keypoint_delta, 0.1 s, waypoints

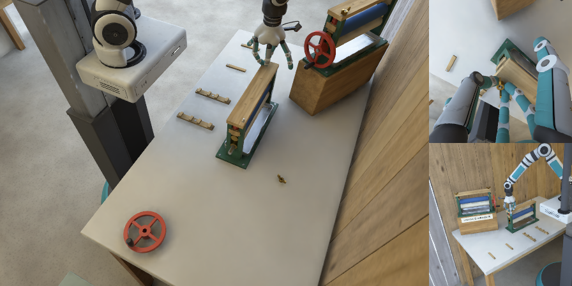R 189 695 896, 0 100 0, -67 0 -74, 15, tips 0 -16 145, 90 -29 145, 12 9 147, 0 16 145, -100 -32 140. Base. Camera 928, 0 80 59, 100 0 0

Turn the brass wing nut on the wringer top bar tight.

R503480496502501503496500496t500497499i500500500m500502499r496501499l500500500 B500500500
